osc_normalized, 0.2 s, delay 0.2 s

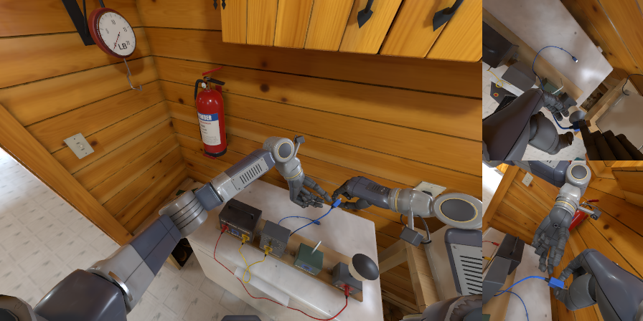R 423 -306 400, 29 17 -94, 70 64 33, 1, tips 16 36 124, 17 58 125, 7 45 62, -10 43 56, -22 42 51. L 429 -258 397, -50 -82 -29, -30 -15 94, 26, tips 15 -26 125, 24 -67 125, 6 -68 126, -10 -40 66, -22 -39 60. Base. Head 0 42. Camera 119 5 849, 74 0 -67, 0 -100 0

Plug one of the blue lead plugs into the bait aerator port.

[-0.008, -0.020, -0.002, 0.004, -0.001, 0.000, 0.99, 0.000, 0.000, 0.000, 0.000, 0.000, 0.000, 0.000, 0.000, 0.000, 0.000, 0.000, 0.000, 0.000, 0.000, 0.000, -0.008, -0.020, -0.002, 0.004, -0.001, 0.000, 0.44, 0.000, 0.000, 0.000, 0.000, 0.000, 0.000, 0.000, 0.000, 0.000, 0.000, 0.000, 0.000, 0.000, 0.000, 0.000, -0.003, -0.008, 0.003, 0.000, 0.000]
